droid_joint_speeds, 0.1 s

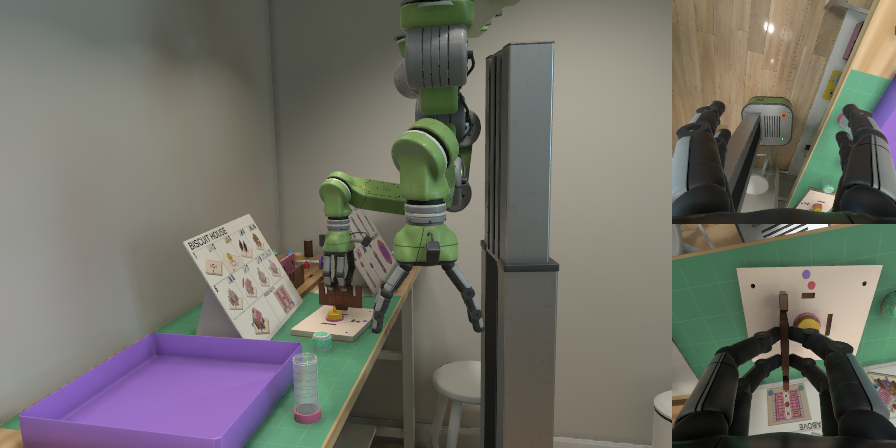R joints -17 -36 31 107 137 126 82, 301 -125 93, 1 2 -100, 32 95 2, 2, tips 18 -8 145, 18 10 146, -18 10 146, -18 -8 146. L joints 80 -46 80 76 124 143 -136, 131 494 209, 0 0 -100, 100 1 0, 126, tips 18 74 147, 18 -74 147, -18 -74 147, -18 74 147. Torso joints 840. Base. Camera 202 1328 496, 7 -98 -16, -100 -7 -3

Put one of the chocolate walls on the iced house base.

[0.06, 0.07, -0.13, -0.07, 0.18, -0.24, 0.07, 1.00, 0.000, 0.000, 0.000, 0.000, 0.000, 0.000, 0.000, 0.000, 0.000, 0.000, 0.000, 0.000, 0.00, 0.00, 0.00, 0.00, 0.00, 0.00, 0.00, 0.00, 0.000, 0.000, 0.000, 0.000, 0.000, 0.000, 0.000, 0.000, 0.000, 0.000, 0.000, 0.000, 0.000, 0.000, 0.000, 0.00]
